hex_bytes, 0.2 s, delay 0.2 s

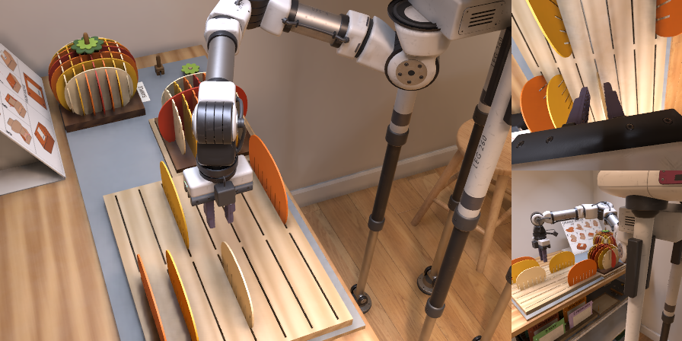R -60 849 765, 0 100 0, 93 0 37, 24. Base. Camera 1016, 0 69 72, 100 -1 0

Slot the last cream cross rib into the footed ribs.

7F87FB925800800800C80800800800
